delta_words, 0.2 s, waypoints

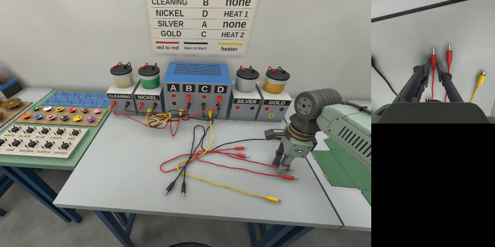R 318 482 335, 2 100 -1, -26 0 -97, 18. Base. Camera 1300, 0 66 75, 100 0 0

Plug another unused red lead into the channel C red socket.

R right 0 tipaway 0 close 18 B500500500
